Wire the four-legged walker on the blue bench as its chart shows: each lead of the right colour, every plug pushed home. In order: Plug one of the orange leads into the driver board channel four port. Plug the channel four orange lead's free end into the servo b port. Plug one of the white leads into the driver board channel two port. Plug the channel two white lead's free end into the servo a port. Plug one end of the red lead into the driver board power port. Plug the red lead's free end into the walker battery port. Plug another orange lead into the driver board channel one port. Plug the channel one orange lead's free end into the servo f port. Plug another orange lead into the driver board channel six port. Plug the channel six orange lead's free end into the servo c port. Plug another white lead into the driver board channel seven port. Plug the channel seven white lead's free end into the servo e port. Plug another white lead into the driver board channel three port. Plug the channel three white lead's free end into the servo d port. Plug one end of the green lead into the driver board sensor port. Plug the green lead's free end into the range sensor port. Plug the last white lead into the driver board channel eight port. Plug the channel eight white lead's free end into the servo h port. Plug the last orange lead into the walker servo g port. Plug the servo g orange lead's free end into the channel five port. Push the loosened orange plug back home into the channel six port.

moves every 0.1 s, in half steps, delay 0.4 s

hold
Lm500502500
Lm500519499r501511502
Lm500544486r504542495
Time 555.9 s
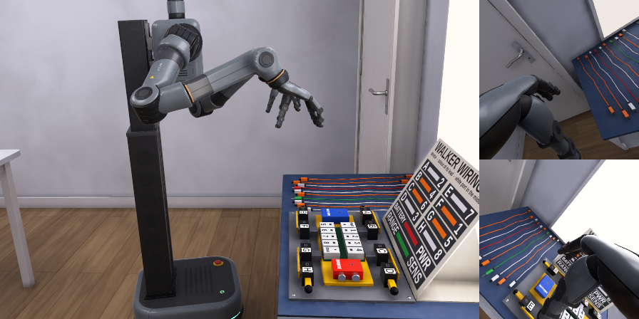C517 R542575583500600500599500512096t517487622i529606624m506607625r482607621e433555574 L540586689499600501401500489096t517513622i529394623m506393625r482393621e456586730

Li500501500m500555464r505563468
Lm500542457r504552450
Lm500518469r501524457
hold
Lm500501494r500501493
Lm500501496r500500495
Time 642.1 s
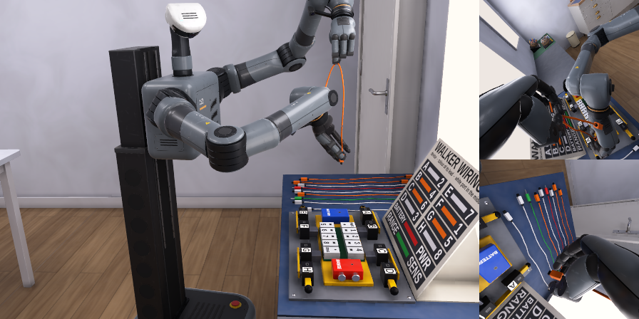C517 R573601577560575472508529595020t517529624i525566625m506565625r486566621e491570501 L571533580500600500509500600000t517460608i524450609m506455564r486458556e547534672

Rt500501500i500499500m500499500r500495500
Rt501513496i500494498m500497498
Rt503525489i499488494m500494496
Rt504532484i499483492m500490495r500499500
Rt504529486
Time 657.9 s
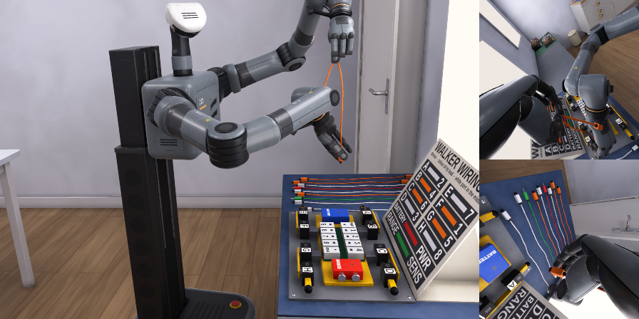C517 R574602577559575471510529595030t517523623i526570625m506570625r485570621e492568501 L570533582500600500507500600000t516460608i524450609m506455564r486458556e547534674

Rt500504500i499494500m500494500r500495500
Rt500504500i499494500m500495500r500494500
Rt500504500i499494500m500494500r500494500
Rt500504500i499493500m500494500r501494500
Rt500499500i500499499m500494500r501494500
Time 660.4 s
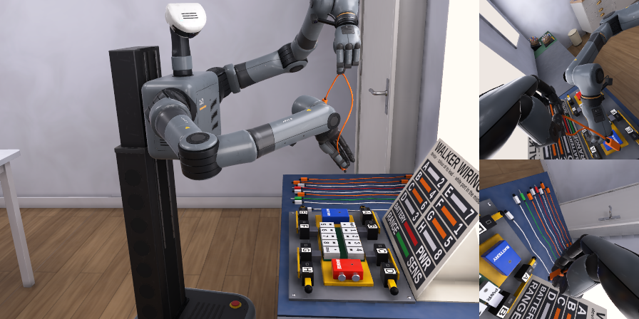C517 R571603558554583484518507598000t515539622i524558626m506551623r487549621e474571492 L572540565500600500507500600000t516460608i524450609m506455564r486458556e548534662

R492512400528514509500t505526488i498476490m500494498r500498500 L511546426
R492516402528514507500 L509546424
R491530408526514507500 L507558428
R491548420522512507500 L504568434
R496570446514508503500t507527488i498475490m500493497 L502580456
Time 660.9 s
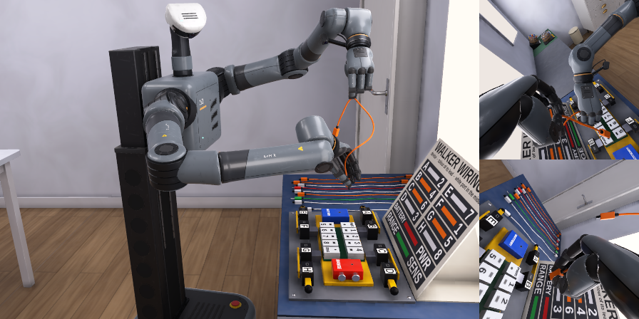C517 R569606531546589502531481593000t515539622i525559626m506551623r487549621e457576489 L576554545499600501507499600000t516460608i524450609m506455564r486458556e546538644

R499582474508506502500 L501586478e504536490
R500580492 L502580494e510534510
R500568500 L502566500
R500552502 L500552500
R498538500 L498538500
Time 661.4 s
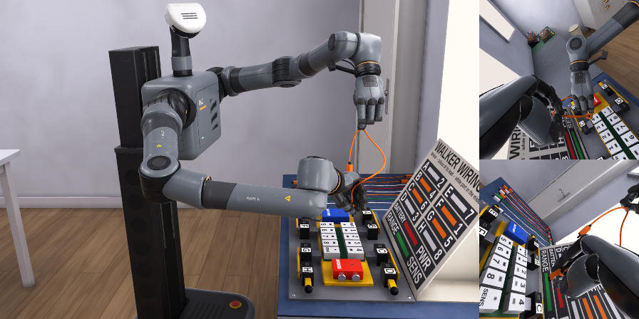C517 R566617509542589518542463583000t514540622i524558626m506550623r487547621e453584491 L577571527500600501508499600000t516460608i524450609m506455564r486458556e539544626

R498522500t507528487i498473489m500492496 L498520500
hold
hold
hold
L500500502
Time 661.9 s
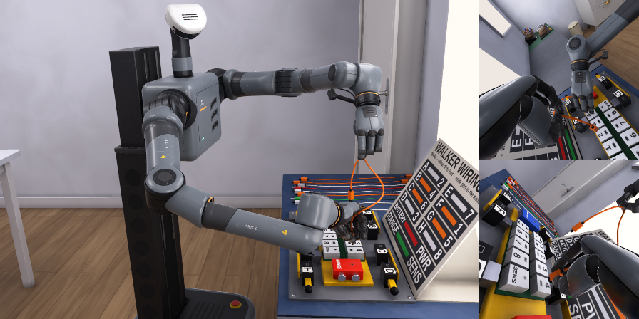C517 R567633508542589519544462582000t514539622i524558627m506550624r487547621e454592494 L577588526500600500507500600000t516460608i524450609m506455564r486458556e541552628

hold
hold
R500504502500502506500
R500508502498504512500
R500508500
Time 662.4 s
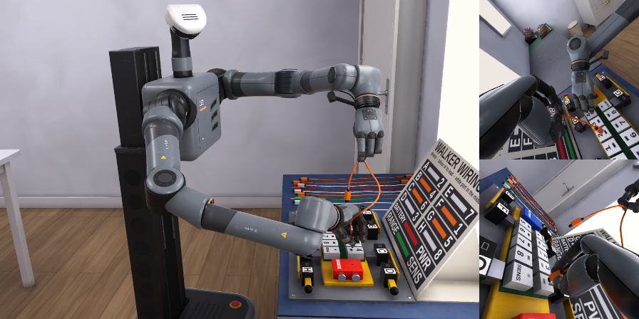C517 R566635508542589519544462582000t514539622i524557627m506549624r487547621e454592494 L577589526500600500507500600000t516460608i524450609m506455564r486458556e541552628

R500506500
R498508502
R498506500
R500504500
hold
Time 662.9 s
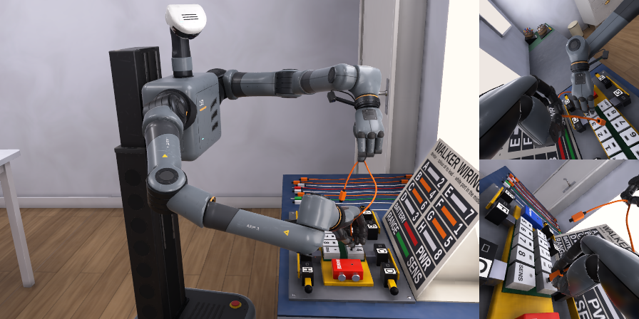C517 R566636508538591517547465581000t514539622i524557627m506549624r487547621e455591494 L577589526500600500507500600000t516460608i524450609m506455564r486458556e541552628

hold
hold
R500504500
R500510500500504502500
R500512500500508502500
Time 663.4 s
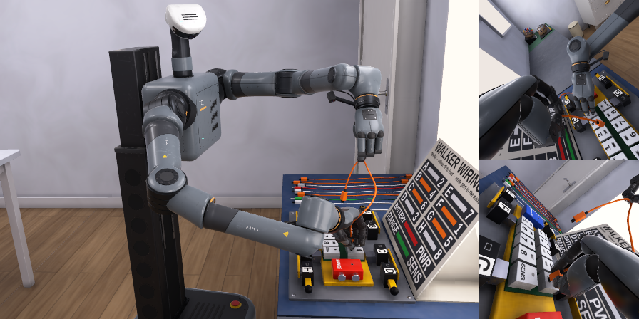C517 R566637508538591517547465581000t514539622i524557627m506549624r487547621e455592494 L577589526500600500507500600000t516460608i524450609m506455564r486458556e541552628

R498516498
hold
R500518496500496500500 L502502498
R500520496500492500500
R500520498500490502500
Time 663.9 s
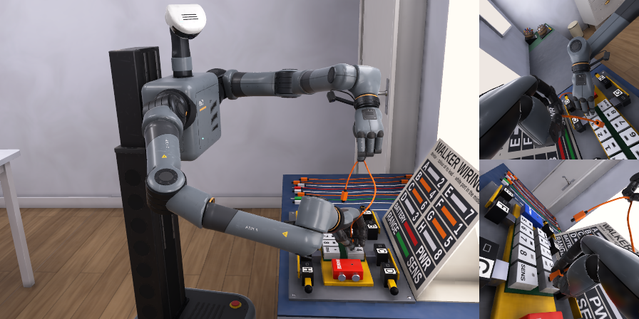C517 R566637508538591516550465580000t514539622i524557627m506549624r487547621e454592494 L577589526500600500507500600000t516460608i524450609m506455564r486458556e541552628

R502518498498492502500
R500520498
hold
R500520498500504502500
R500516498500508502500
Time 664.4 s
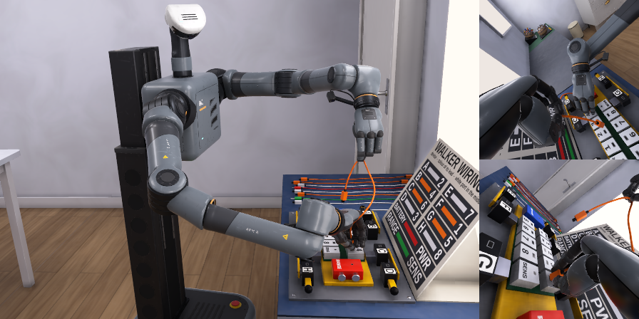C517 R566638508538591519546464582000t514539622i524558627m506550624r487547621e456593495 L577589526500600500507500600000t516460608i524450609m506455564r486458556e541552628

R498518496
hold
hold
hold
R502502498500500500500
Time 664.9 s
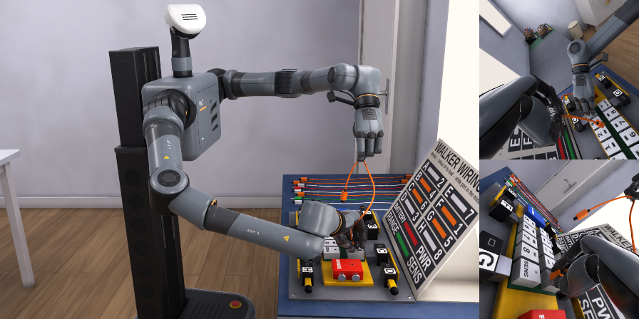C517 R566639508538591518547464581000t513539622i524558627m506550624r487547621e456593495 L577589526500600500507500600000t516460608i524450609m506455564r486458556e541552628

hold
R502504498
hold
R500500500500500500500
hold
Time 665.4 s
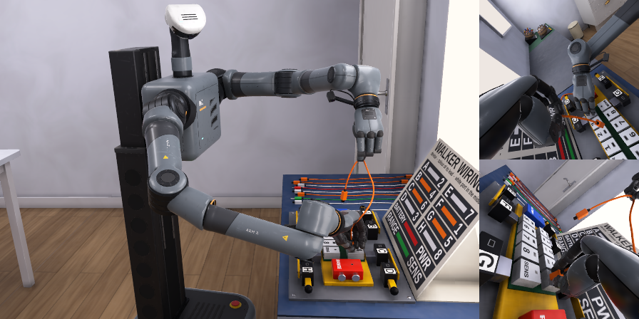C517 R566639508538591518547465581000t513539622i524558627m506550624r487547621e456593495 L577589527500600500507500600000t516460608i524450609m506455564r486458556e541552628

hold
hold
hold
R500500500
hold
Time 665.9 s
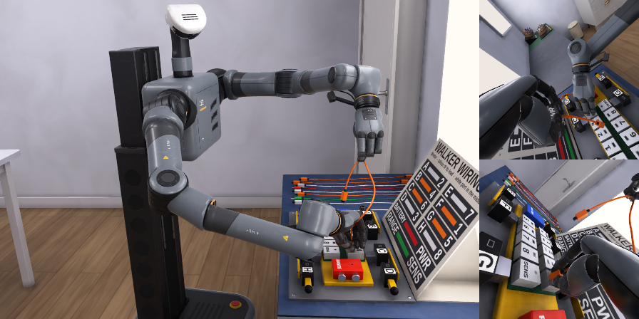C517 R566639508538591518547464581000t514539622i524558627m506550624r487547621e456593495 L577589526500600500507500600000t516460608i524450609m506455564r486458556e541552628

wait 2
Rt504518493i499483494m500495497
Rt501503499i500497499m500499499
Rt500499500i500501500m500501500r500501500
Rt500499500i500501500m500502500r500502500
Rt500498500i500501500m500502500r500503500
Rt500497500i500501500m500503500r500503500
Rt501491500i501508498m500510500r499511501
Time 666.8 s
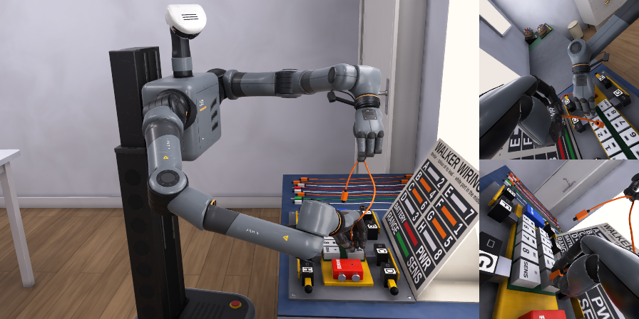C517 R566639508538591518547464581000t514538623i524558627m506550624r487547621e456593495 L577589526500600500507500600000t516460608i524450609m506455564r486458556e541552628

Rt503483501i501511497m500516500r499516501
Rt504479501i501512498m500516500r498518500
Rt504481501i500505499m500509500
Rt501497501i500499500
Rt499505501
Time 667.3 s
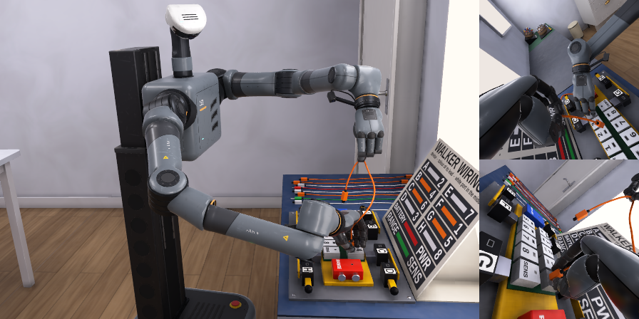C517 R566639508538591518547464581006t514536622i525562627m506555624r487552621e456593495 L577589526500600500507500600000t516460608i524450609m506455564r486458556e541552628

hold
hold
Rt500502500
hold
R496496500 L500498500
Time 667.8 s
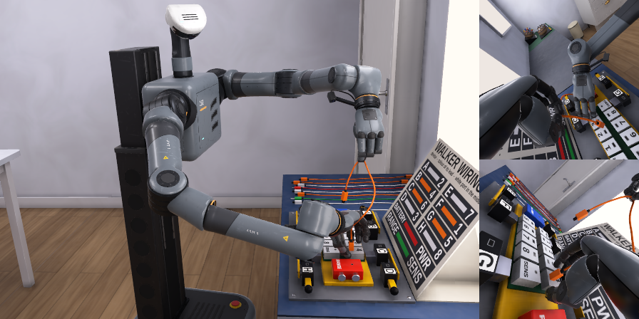C517 R566639508538591518547464581035t517519624i526570625m506570624r485570621e456593495 L577589526500600500507500600000t516460608i524450609m506455564r486458556e541552628

R488490500498500502500 L500494498
R480478501 L498490496
R474456505496502500500 L498486494
R473440515490502500500 L500480492
R473438535480502501500 L500474490
R478440549472502499500 L500474490
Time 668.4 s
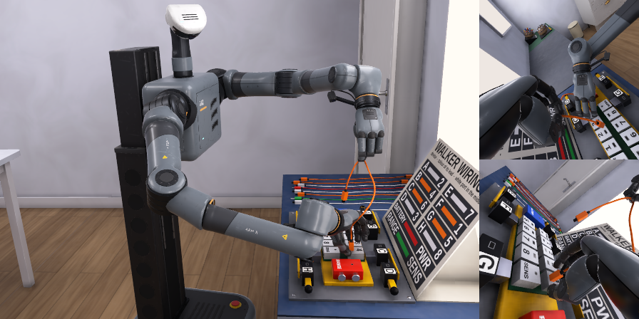C517 R565638508537591518547465581030t517523624i526570625m506570624r485570621e454592494 L577589526500600500507500600000t516460608i524450609m506455564r486458556e541552628

R482442555468502499500 L500476490
R486440557468502499500 L500482492
R494436556468504499500 L502488494
R504432552468504499500 L500492496
R512426550470502501500
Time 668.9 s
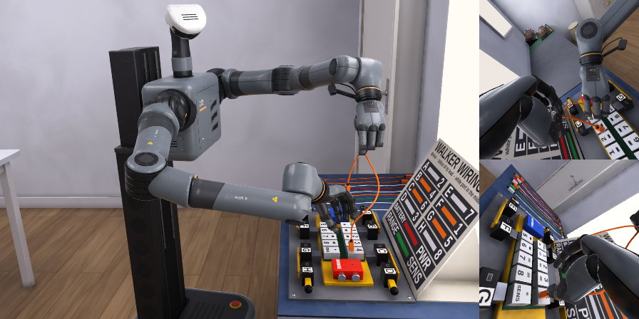C517 R558624514538593503549477584030t517523624i526570625m506570624r485570621e444578489 L577583523500600500507500600000t516460608i524450609m506455564r486458556e537548623

R516428545472504501500
R517436539474504499500
R515446531480502499500
R511458524484502501500
R507472516488502500500
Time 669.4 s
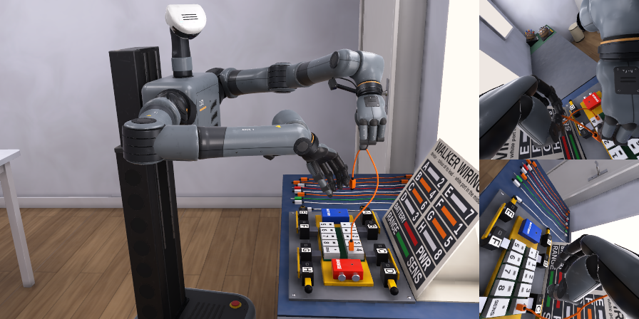C517 R557605527538588473552504585030t517523624i526570625m506570624r485570621e449559486 L577580522500600500507500600000t516460608i524450609m506455564r486458556e535546620

R504486510
hold
hold
hold
hold
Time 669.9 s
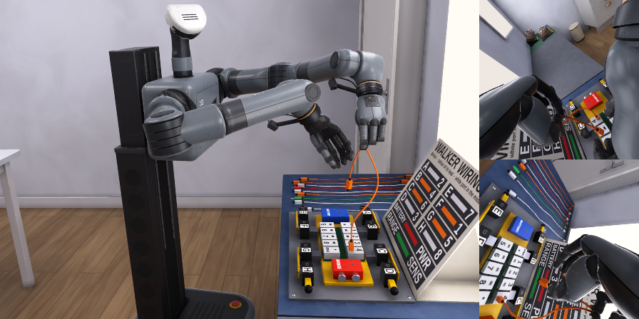C517 R561592534537581455555520581030t517523624i526570625m506570624r485570621e460556487 L577580522500600500507500600000t516460608i524450609m506455564r486458556e535546620

hold
hold
R508520488498492500500i500501500 L500498502500494500500
R515538475496484498500 L500498506500486500500
R519548471494480498500 L502500508500480500500
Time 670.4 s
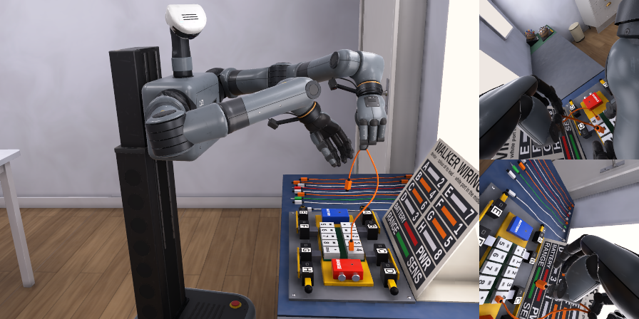C517 R561591535537581455554520581030t517523624i526570625m506570624r485570621e461556487 L577580522500600500507500600000t516460608i524450609m506455564r486458556e535546620

R519548473494480498500 L502500508500478500500
R517540477494484498500 L502500510500474500500
R511528482496488500500 L500500512500470502500e517492537
R506516490498494500500 L501500514500468502500e515490535
L501498514500468500500
